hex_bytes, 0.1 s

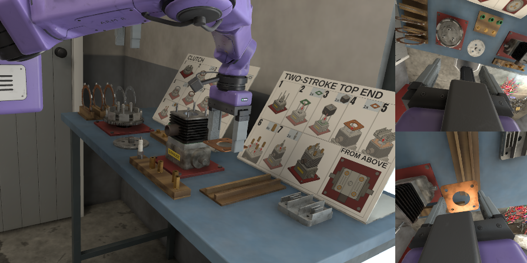R 85 247 799, 0 100 1, 57 0 -82, 77. L -220 67 1183, 0 100 0, 61 0 -79, 94. Base. Camera 371, 2 28 96, 100 -8 0

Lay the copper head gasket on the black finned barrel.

81571F6FF8008008004C4800800800800800800000800800800
